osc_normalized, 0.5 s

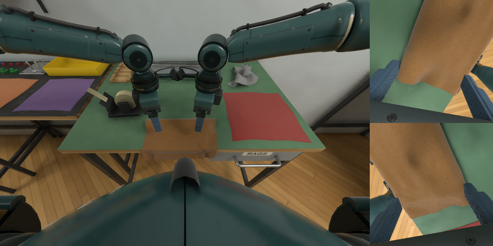R 410 -54 895, 0 4 -100, 97 -22 -1, 89. L 412 96 894, 0 -5 -100, -98 -22 1, 88. Base. Head 0 50. Camera 106 0 1227, 64 0 -77, 0 -100 0

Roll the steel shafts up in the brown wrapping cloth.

[0.080, 0.057, -0.014, 0.025, 0.000, 0.320, -0.61, 0.088, -0.043, -0.011, -0.028, -0.013, -0.322, -0.61, 0.000, 0.000, 0.000, 0.000, 0.000]
